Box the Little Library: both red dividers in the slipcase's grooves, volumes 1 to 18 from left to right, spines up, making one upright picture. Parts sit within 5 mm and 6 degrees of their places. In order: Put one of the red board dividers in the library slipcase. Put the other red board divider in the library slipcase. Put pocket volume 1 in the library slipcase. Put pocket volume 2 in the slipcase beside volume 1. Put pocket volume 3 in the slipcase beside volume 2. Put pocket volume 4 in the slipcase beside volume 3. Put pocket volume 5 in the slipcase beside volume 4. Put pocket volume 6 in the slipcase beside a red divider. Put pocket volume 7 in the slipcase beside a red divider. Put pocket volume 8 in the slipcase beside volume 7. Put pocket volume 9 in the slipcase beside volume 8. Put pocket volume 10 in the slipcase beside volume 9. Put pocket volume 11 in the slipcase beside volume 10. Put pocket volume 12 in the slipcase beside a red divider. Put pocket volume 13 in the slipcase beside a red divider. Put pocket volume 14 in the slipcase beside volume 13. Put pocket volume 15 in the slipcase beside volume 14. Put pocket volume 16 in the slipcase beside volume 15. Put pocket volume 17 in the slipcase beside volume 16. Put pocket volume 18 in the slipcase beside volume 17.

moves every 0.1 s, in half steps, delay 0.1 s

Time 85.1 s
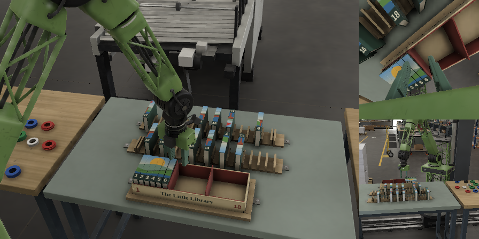C538 R484712467500600500575500434043e436548435

R536502524500578500500
R536504524500578500500
R535500522502578499500
R532498521501578497500
R532500521500578500500
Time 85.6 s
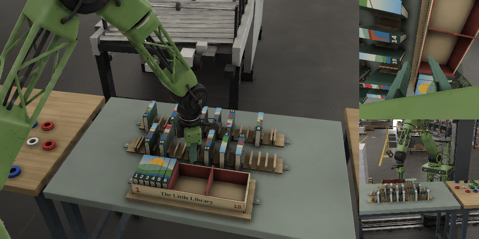C538 R494712474500600500510500401043e441553438

R533504523500580500500
R535502522500582500500
R533500523500580500500
R536500524500580500500
R536502524500580500500
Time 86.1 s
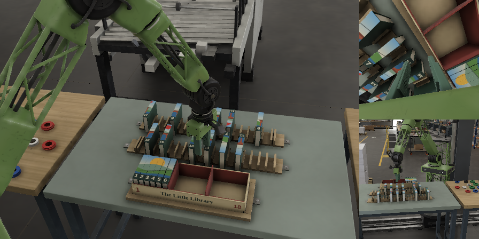C538 R503712480500600500438500422043e445557441

R537502526500580500500
R539500527502582499500
R543502529501582497500
R548502531499580498500
R544502531500566500500
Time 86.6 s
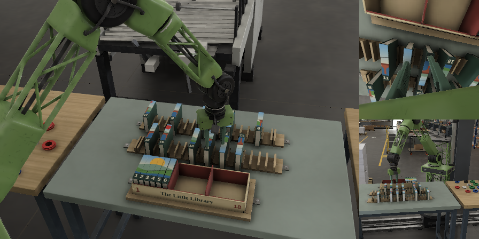C538 R514713487500600500401500489043e450563444

R532502521500544500500
R518498513502522499500
R507500505502508499500
hold
R500500500
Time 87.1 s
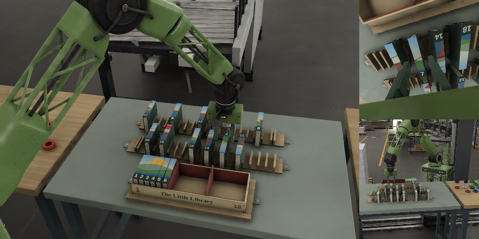C538 R522713492500600500403500526043e454568446

hold
hold
hold
R500512500
R500522500
R501524502
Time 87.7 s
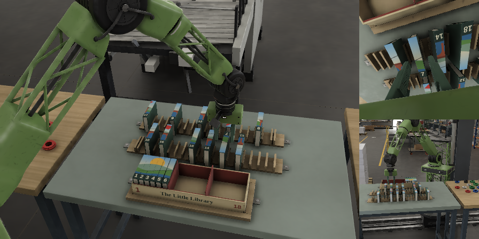C538 R522714492500600500403500525043e454568446

R500518500500500500467
R500512500
hold
hold
R500500500
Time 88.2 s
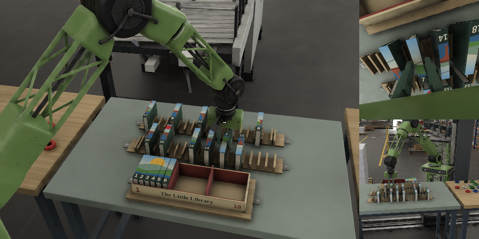C538 R522718492500600500403500525021e456571448

hold
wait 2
R500498500
R500488500
R500472500
R500446500
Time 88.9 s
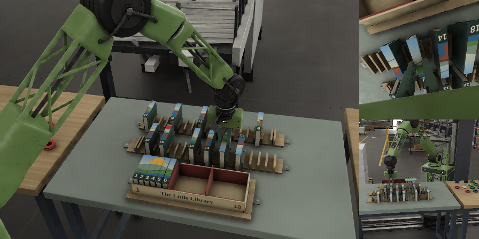C538 R522716492500600500403500525019e456570447

R500424500
R500410500500492500500
R500410500500484500500
R500432500498474501500
R500458500498464501500
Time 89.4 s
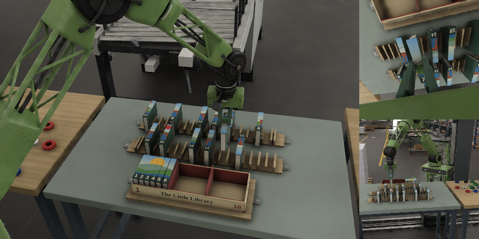C538 R522695492500600500401500517019e448560442

R501482502500448500500
R500492500500434500500
R500498500500426500500
R500502500500422500500
R499500498500422500500
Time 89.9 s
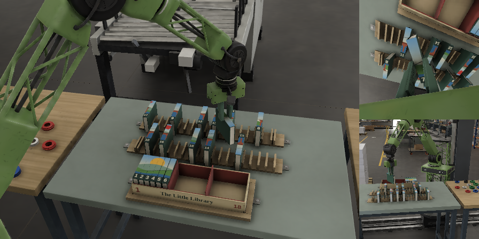C538 R522691492500600500409500459019e445558441

R500500500500422500500
R500500500500420500500
R500500500500420500500
R500500500500422500500
R500498500500422500500
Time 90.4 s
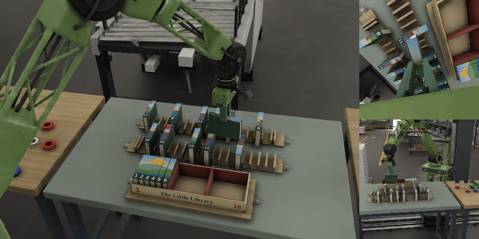C538 R522691492500600500463500407019e445558441

R500498500500420500500
R500500500500420500500
R500500500500422500500
R500500500500426500500
R493498495498436501500
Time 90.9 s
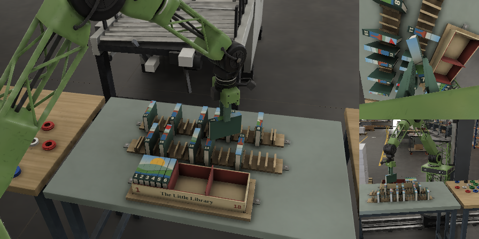C538 R522691492500600500530500405019e445558441

R484500486498452501500
R464498471499460503500
R444498455499462503500
R431498444496464502500
R424498439496464502500
